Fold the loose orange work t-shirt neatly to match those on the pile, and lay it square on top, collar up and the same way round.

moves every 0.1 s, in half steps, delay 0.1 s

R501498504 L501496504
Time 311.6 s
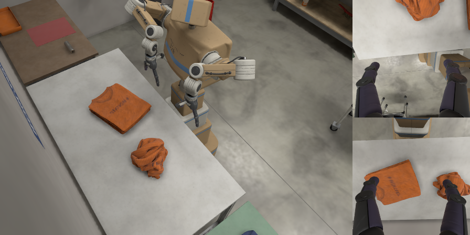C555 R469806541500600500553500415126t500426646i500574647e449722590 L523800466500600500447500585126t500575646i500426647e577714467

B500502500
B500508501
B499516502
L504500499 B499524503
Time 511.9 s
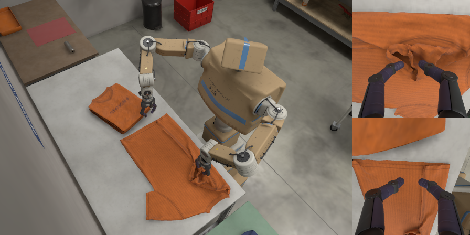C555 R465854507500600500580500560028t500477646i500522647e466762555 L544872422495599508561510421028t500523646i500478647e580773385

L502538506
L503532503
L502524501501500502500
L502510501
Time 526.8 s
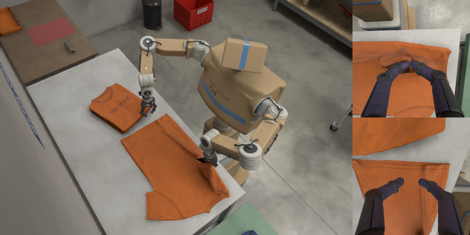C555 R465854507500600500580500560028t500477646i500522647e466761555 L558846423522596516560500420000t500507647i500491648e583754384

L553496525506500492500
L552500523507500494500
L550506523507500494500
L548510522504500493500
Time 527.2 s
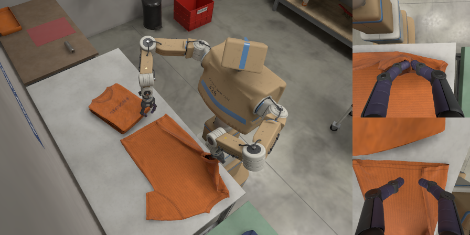C555 R465854507500600500580500560028t500477646i500522647e466761555 L569846428526594520560500420000t500507647i500491648e587755382

L538512518503500495500
L529510515503500495500
L517506508
hold
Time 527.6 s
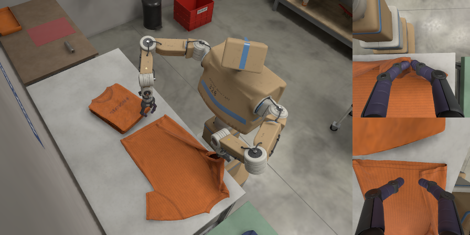C555 R465854507500600500580500560028t500477646i500522647e466761555 L576849431530593522560500420000t500507647i500491648e587758381

hold
hold
hold
hold
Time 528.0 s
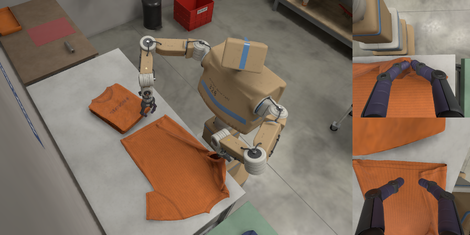C555 R465854507500600500580500560028t500477646i500522647e466761555 L576849431530593522560499420000t500507647i500491648e587758381

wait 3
L503498510502500499500
L504498520
L505500532503500497500
L508502541505500495500
L511504545506500492500
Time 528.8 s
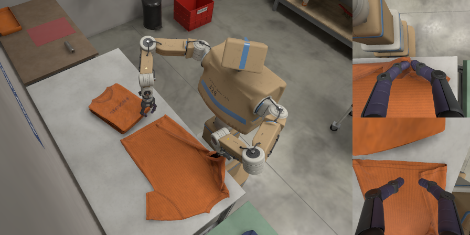C555 R465854507500600500580500560028t500477646i500522647e466761555 L577849437532591524560500420000t500507647i500491648e584760383

L514508542508500491500
L517514539508500491500
L518518534506500492500e481524514
L516518527505500495500e484518511
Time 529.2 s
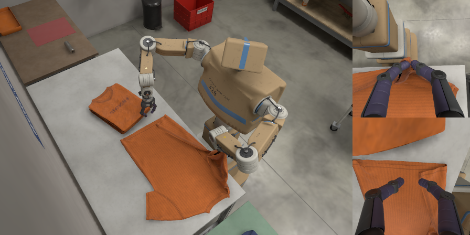C555 R465854507500600500580500560028t500477646i500522647e466761555 L580852445538588528560500420000t500507647i500491648e579765386

L513514517503500497500
L509506508
hold
hold
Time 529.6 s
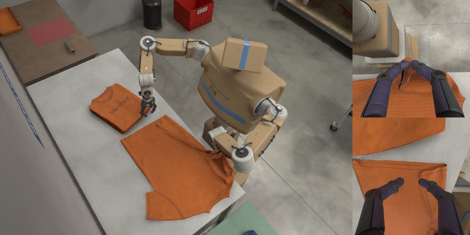C555 R465854507500600500580500560028t500477646i500522647e466761555 L581854448540587530560500420000t500507647i500491648e578767386

hold
hold
hold
L504494491
L502488479497500503500
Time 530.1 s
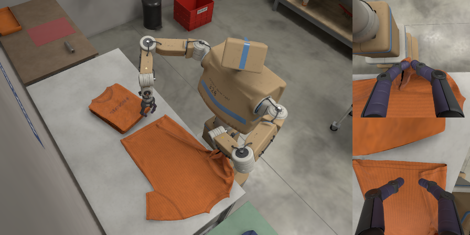C555 R465854507500600500580500560028t500477646i500522647e466761555 L581854447539587530560500420000t500507647i500491648e579767386

L496482466494500508500
L492482457494500510500
L486486452494500508500
L481490454492500509500
